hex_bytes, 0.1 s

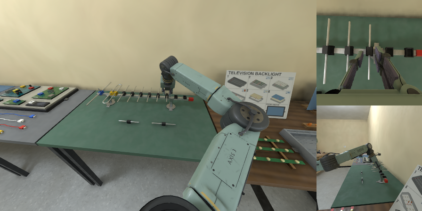R 61 373 629, 4 89 46, 100 0 -8, 32. Base. Camera 505, 0 61 79, 100 0 0

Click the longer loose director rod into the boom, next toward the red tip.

7BC7FE7B18557FE75CAED800800800
